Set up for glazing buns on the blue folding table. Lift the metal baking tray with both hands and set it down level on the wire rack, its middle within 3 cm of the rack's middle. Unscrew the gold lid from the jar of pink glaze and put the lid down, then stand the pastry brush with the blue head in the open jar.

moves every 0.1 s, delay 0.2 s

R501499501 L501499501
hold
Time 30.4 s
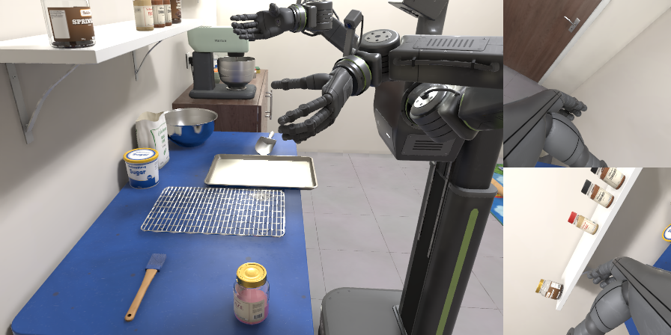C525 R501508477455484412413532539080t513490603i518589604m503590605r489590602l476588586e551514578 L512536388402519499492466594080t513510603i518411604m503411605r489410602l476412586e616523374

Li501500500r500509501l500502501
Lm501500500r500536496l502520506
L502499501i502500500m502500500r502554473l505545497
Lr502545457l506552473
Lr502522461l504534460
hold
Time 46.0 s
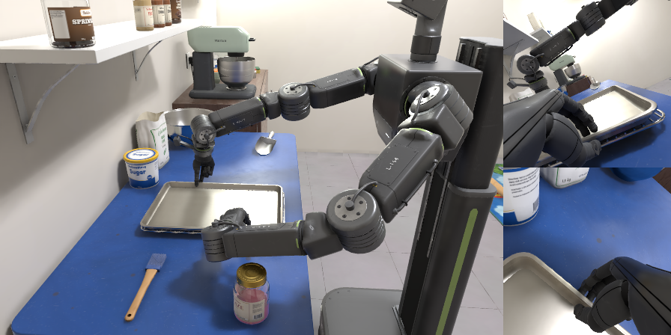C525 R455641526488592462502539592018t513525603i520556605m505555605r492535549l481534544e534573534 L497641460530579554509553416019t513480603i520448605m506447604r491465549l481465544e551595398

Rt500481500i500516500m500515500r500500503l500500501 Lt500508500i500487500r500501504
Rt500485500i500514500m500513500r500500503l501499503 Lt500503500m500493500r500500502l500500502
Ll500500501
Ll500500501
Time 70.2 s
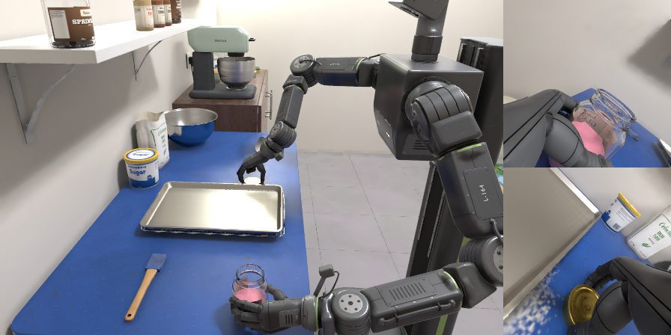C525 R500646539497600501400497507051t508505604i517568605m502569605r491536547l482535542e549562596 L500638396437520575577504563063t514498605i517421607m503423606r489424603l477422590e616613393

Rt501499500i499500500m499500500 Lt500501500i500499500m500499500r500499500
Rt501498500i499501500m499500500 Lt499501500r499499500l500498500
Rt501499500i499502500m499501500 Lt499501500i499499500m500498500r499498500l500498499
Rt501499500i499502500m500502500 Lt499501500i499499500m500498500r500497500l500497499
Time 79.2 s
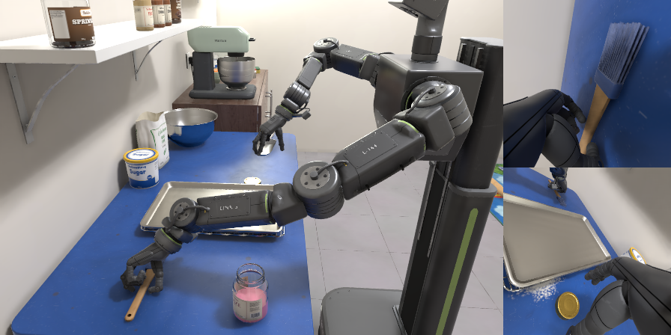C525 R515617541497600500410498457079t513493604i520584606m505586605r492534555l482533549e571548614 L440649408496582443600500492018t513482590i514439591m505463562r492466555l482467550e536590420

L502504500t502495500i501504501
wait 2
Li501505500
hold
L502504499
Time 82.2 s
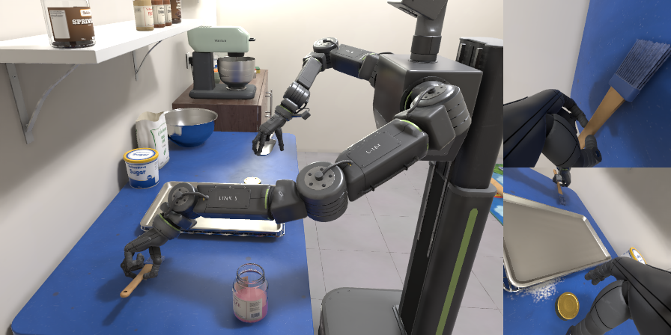C525 R515617540497600500410498457079t513493604i520584606m505586605r492534555l482533549e571548614 L440637408496582443600500492005t515474590i515448592m505463555r492466550l482466545e537586412

L502485500t500496499i500503499
Lt500496498m500500499r499499499
Lt501495498i501504498l500499499
Li501505498m500499498r500499498
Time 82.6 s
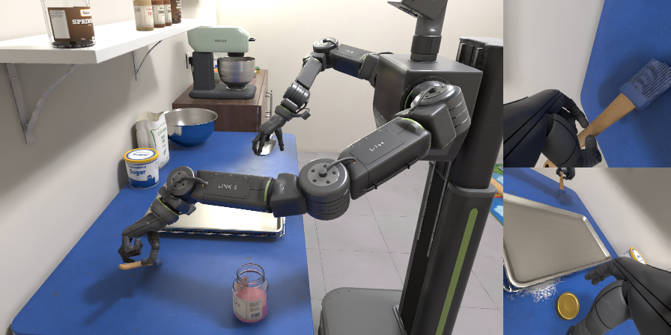C525 R515617540497600500410498457079t513493604i520584606m505586605r492534555l482533549e571548614 L440629408496582443600500493005t514473590i515448592m505463556r492465550l482466545e537584410

L501499500i501505497r500499498l500499498
Lt500495498m500499498
L502497500500502500500r500499498
L505492499499504500500
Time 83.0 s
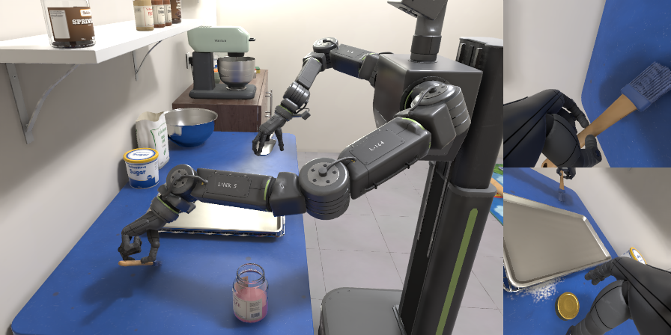C525 R515617540497600500410498457079t513493604i520584606m505586605r492534555l482533549e571548614 L440629408496582443600500493005t515473590i515448592m505462554r492464548l482465544e537584410

L511485497499509501500
L518475496499515501500
L524468494498521502500
L529462494497525502500
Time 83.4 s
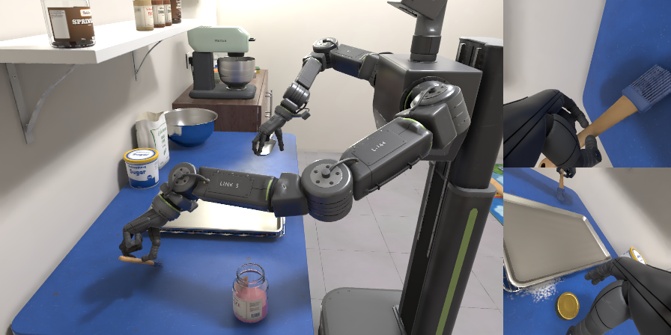C525 R515617541498600500410498457079t513493604i520584606m505586605r492534555l482533549e571548614 L442626408492581442599500486006t514474591i515448591m505462553r492463547l482465543e541583403

L532460493496528504500
L534461493496528505500
L535463492495528507500
L535464492494528508500
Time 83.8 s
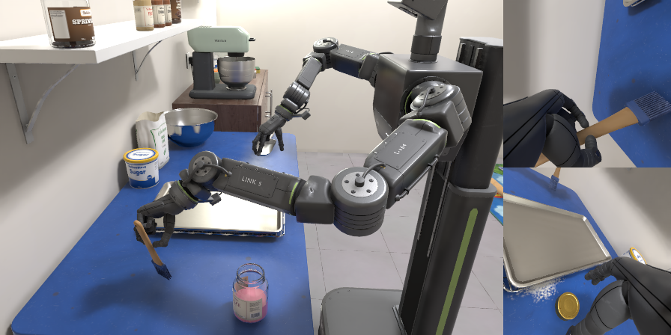C525 R515617540497600500410498457079t513493604i520584606m505586605r492534555l482533549e571548614 L451613406472578444590502457006t514474591i515449591m505462553r492463547l482465543e553578385

L536466492493527510500
L536467492493526511500
L537470492493525513500
L538472492492524515500
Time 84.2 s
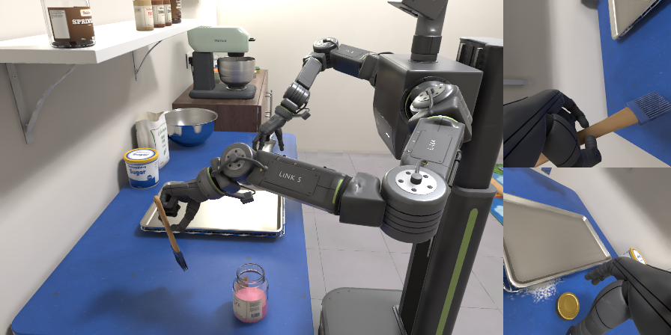C525 R515617540497600500410498457079t513493604i520584606m505586605r492534555l482533549e571548614 L462601404446569452571506430006t514474591i515449591m505462553r492463547l482465543e570569373

L539475491492523517500
L539477491491522518500
L537480491492518519500
L534485492492514518500
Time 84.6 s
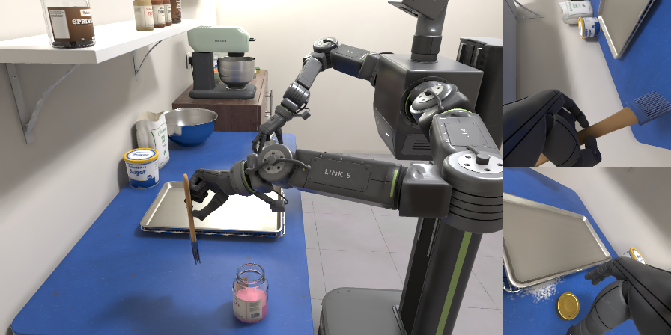C525 R515617540497600500410498457079t513493604i520584606m505586605r492534555l482533549e570548614 L474591401423553465546509412006t514474591i515449591m505462553r492463547l482465543e588557366

L531490494493511516500
L531494494493510515500
L532497494493508517500
L533500494493507518500
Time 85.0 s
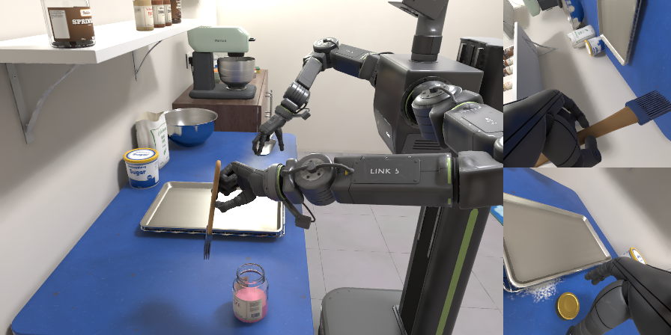C525 R515617540497600500410498457079t513493604i520584606m505586605r492534555l482533549e570548614 L484585399410534473531507405006t514474591i515449591m505462553r492463547l482465543e598553365

L531505496493505518500
L526511497494503515500
L517513498496502511500
L509513499t500495498i500503499
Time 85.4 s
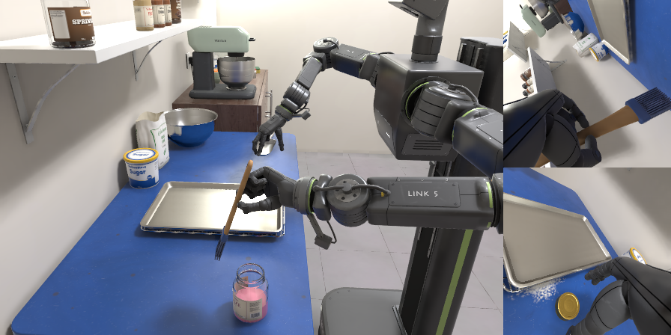C525 R515617540497600500410498457079t513493604i520584606m505586605r492534555l482533549e570548614 L496584397403510480521503402005t514474591i515449591m505462553r492463547l482465543e615566367

L504509500499500502500t500497498i500502500m500501501r500501501l500501501
Lm500501502r500501502l500501502
Lm500501503r500501503
Ll501500502
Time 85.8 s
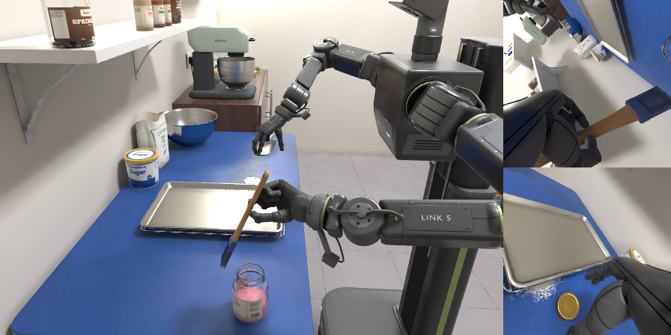C525 R515617540497600500410498457079t513493604i520584606m505586605r492534555l482533549e570548614 L499588396402503480520502402005t514473590i515448592m505463554r492464547l482465543e618571368

hold
hold
L502499501
L504500502
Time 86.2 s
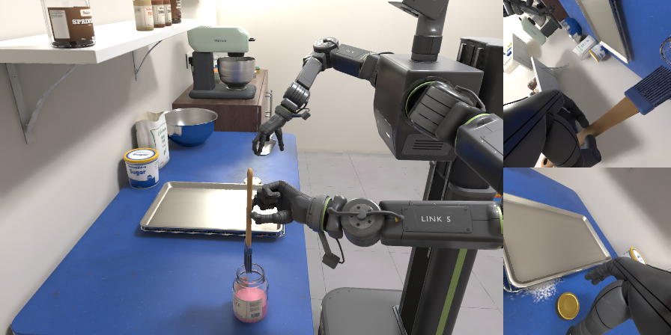C525 R515617540497600500410498457079t513493604i520584606m505586605r492534555l482533549e570548614 L499589396402503480520502402005t514473590i515448592m505463556r492465550l482466545e618571368

L505502503
L506503504
L505505504
L503507503
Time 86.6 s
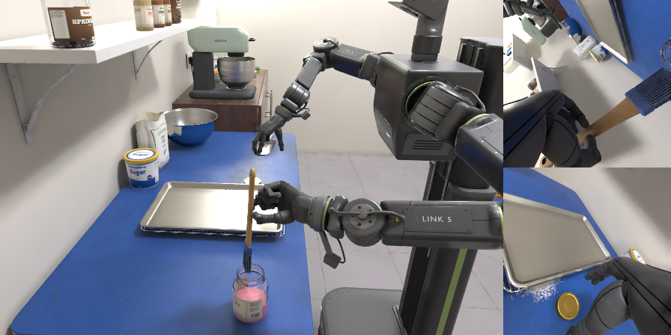C525 R515617540497600500410498457079t513493604i520584606m505586605r492534555l482533549e570548614 L500589397402503480520502402005t514473590i515448592m505463556r492465550l482466545e619572369

L502509502
L501509501
L501508500
L501506500
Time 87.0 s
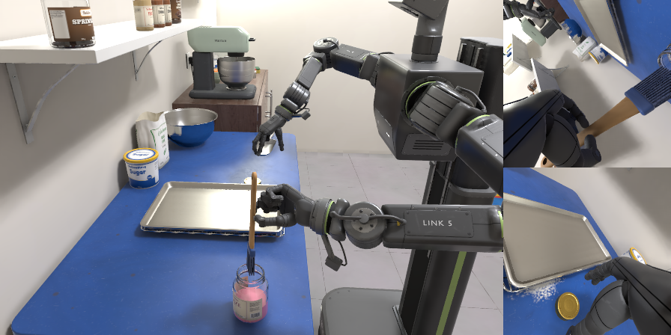C525 R515617540497600500410498457079t513493604i520584606m505586605r492534555l482533549e570548614 L501591398402503480520502402005t514473590i515448592m505463556r492465550l482466545e619573369

L501504500
Lt500498500i501503498m500500501r500501501
hold
hold
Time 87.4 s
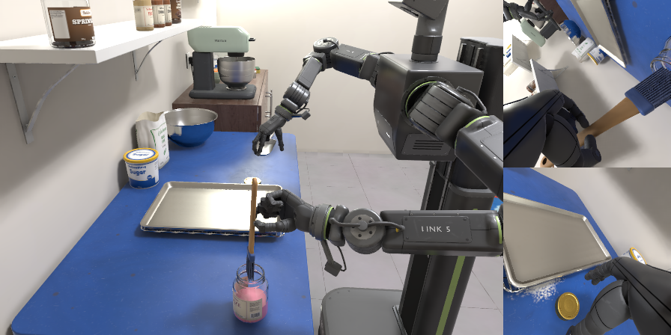C525 R515617540497600500410498457079t513493604i520584606m505586605r492534555l482533549e570548614 L501594398402503480520502402005t514473590i515448592m505463556r492465550l482466545e619575370

L501501500
L501504500
L501509500
L500513500
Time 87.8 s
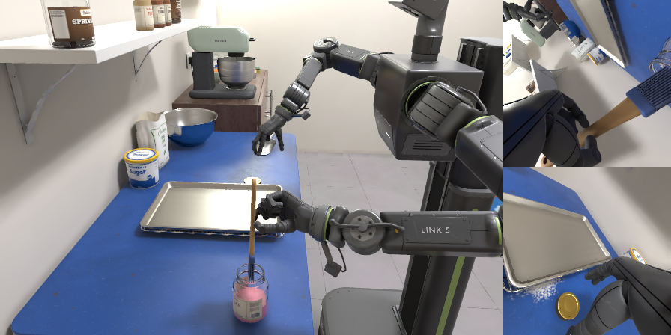C525 R515617540497600500410498457079t513493604i520584606m505586605r492534555l482533549e570548614 L501595398402503480520502402005t514474591i515449591m505463557r492466551l482466546e619575370

L500516500
L500518500e495504500
L501519501500501500500e488488494
L501520500e480474489
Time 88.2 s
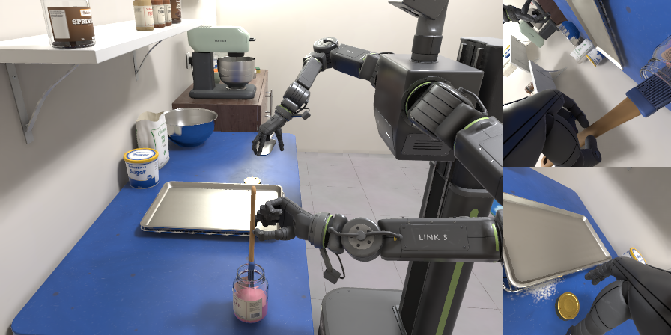C525 R515617540497600500410498457079t513493604i520584606m505586605r492534555l482533549e570548614 L501599398402503480520502402005t514474591i515449591m505463557r492466551l482466546e619577370

L501521500e474468488
L500521499e471470490
L501521500t500496498i500503499r500500499e472476493
L501520500500499500500t500495498m500500499r500499499e471483496
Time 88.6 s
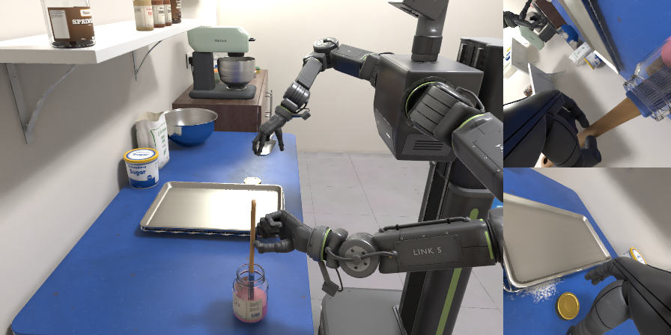C525 R515617540497600500410498457079t513493604i520584606m505586605r492534555l482533549e570548614 L501606398402503481519502402005t514474591i515449591m505463557r492466551l482466546e613571367

L501518501i500504499m500500498r500499498l500500499e475488498
L501514500499499500500e478492499
L501509500t501496498i501503498e486493499
L501505500t501497499i501503499
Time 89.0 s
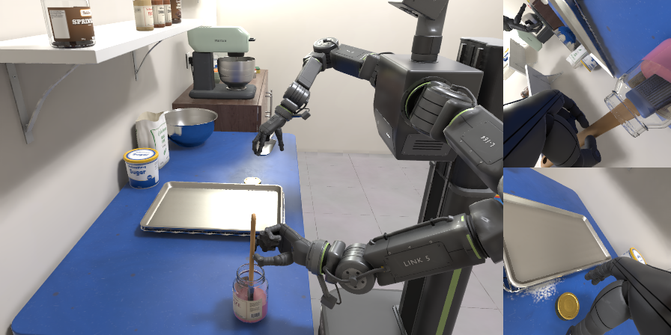C525 R515617540497600500410498457079t513493604i520584606m505586605r492534555l482533549e570548614 L501613398402503481519502402005t514473591i515448592m505463556r492465550l482466545e603564365

Lm500500501r500500501l500500501
L501500501
hold
hold
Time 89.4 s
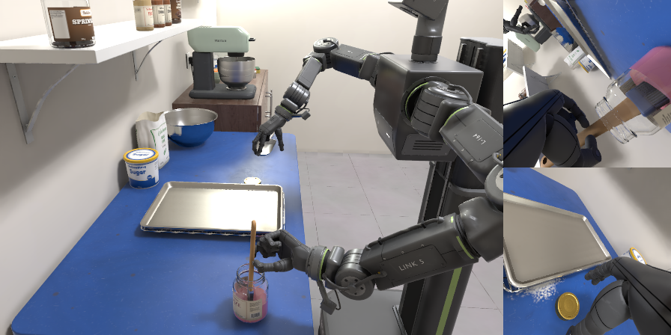C525 R515617540497600500410498457079t513493604i520584606m505586605r492534555l482533549e570548614 L501616397402503480520501402005t514473591i515448592m505463555r492465549l482466545e600562365

hold
hold
Lm500500501
Lt500499499i500501499
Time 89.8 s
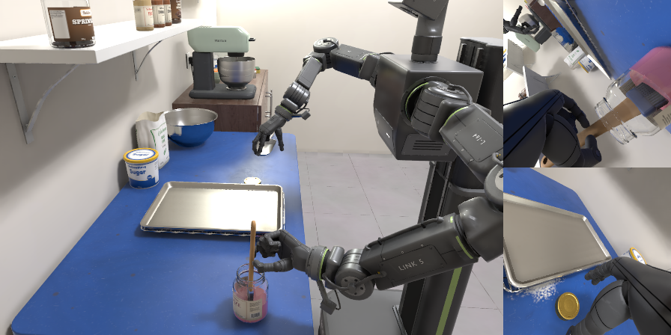C525 R515617540497600500410498457079t513493604i520584606m505586605r492534555l482533549e570548614 L501616398402503480520501402005t515473591i515449592m505463556r492465550l482466546e600562365

Lt500501500i500499500m500500499
Lm500500499
Lt500502500i500498500
Lt500504500i500495500m500500501r500500501l500500501
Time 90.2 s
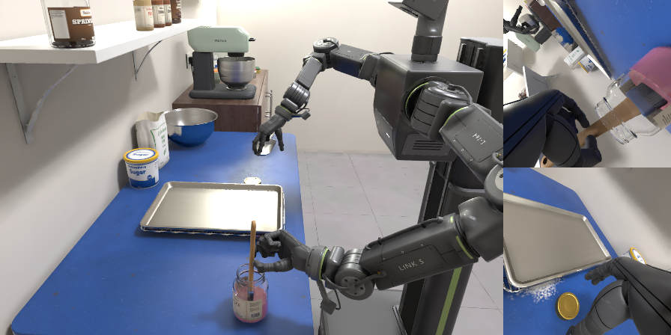C525 R515617540497600500410498457079t513493604i520584606m505586605r492534555l482533549e570548614 L501616397402503480520501402005t515474591i515448592m505463556r492465550l482466546e600562365

Lt499509500i498491500m500500504r500501502l500501502
Lt499512501i498488500m500500505r500502503
Lt499509500r500502503l501501502
Lm500500503l501501502
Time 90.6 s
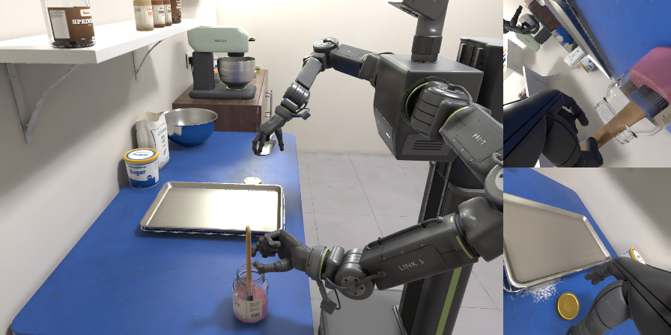C525 R515617540497600500410498457079t513493604i520584606m505586605r492534555l482533549e570548614 L501616397402503480520501402015t514480591i515441592m505463558r492465552l482466547e600562365

Lr500500502l500500501
Ll500500502
hold
L503499501
